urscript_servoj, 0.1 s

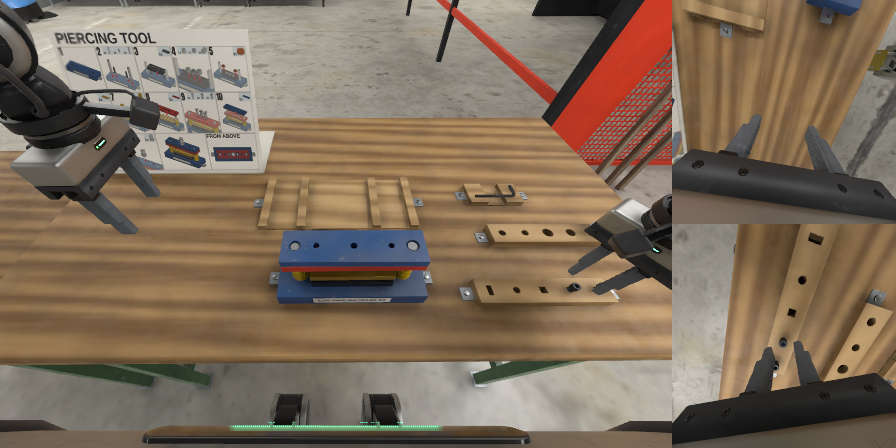R joints 114 99 -120 126 -97 87 -92, 291 -402 924, 0 0 -100, 86 50 0, 28. L joints 115 71 -108 122 -80 91 -40, 359 290 1013, 0 0 -100, -100 0 0, 62. Torso joints 418. Base. Head 0 52. Camera 115 0 1284, 62 0 -79, 0 -100 0
servoj([1.9848, 1.7287, -2.0946, 2.1968, -1.6942, 1.5133, -1.6089]) # right
rq_move(191) # right
servoj([2.0062, 1.2371, -1.8865, 2.1260, -1.4017, 1.5800, -0.7025]) # left
rq_move(111) # left
set_torso([0.418])
set_base([0.000, 0.000, 0.0000])
set_head([0.0011, 0.9075])

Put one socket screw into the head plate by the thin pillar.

servoj([1.9583, 1.7155, -2.1167, 2.1847, -1.7100, 1.4761, -1.6061]) # right
servoj([2.0060, 1.2365, -1.8862, 2.1259, -1.4016, 1.5801, -0.7015]) # left
